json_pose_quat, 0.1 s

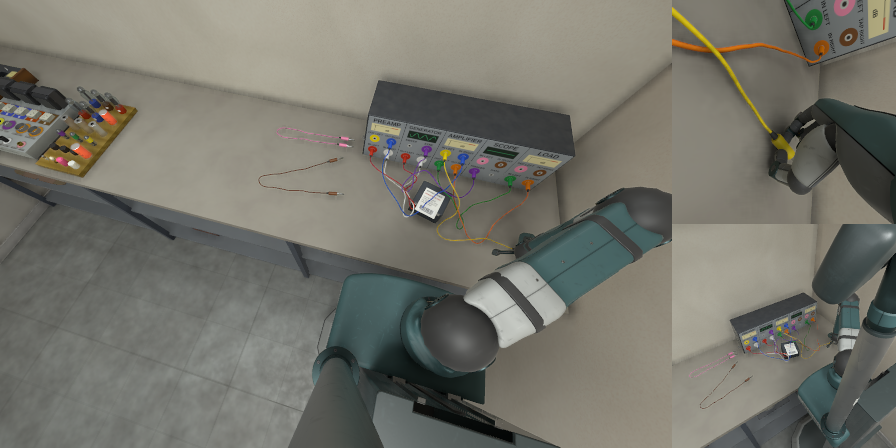R 459 -403 851, -11 -42 -90, 97 -25 0, 3, tips 18 34 106, 19 58 108, 6 46 63. Base. Camera -2 189 1756, 40 11 -91, 26 -96 0
{"arm": {"position": [0.459, -0.403, 0.851], "rotation": [0.135, 0.772, 0.596, -0.174], "gripper": 0.003, "thumb": [0.018, 0.034, 0.106], "index": [0.019, 0.058, 0.108], "middle": [0.006, 0.046, 0.063]}, "base": [0.000, 0.000, 0.000]}

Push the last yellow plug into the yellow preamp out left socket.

{"arm": {"position": [0.459, -0.404, 0.851], "rotation": [0.180, 0.730, 0.624, -0.212], "gripper": 0.000, "thumb": [0.018, 0.042, 0.102], "index": [0.020, 0.050, 0.104]}}
